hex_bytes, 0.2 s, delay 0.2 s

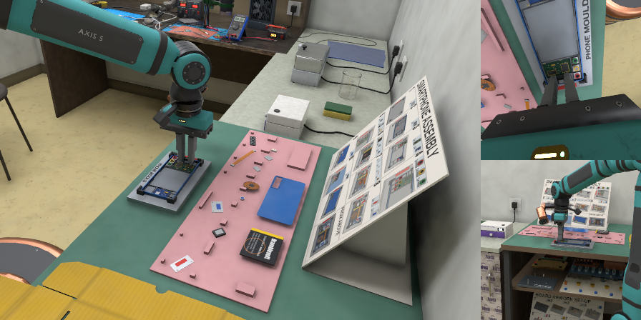R -87 486 732, 0 100 0, -96 0 29, 14. Camera 523, 5 55 83, 100 -9 0

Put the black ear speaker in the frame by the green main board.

800800800800800800E3D
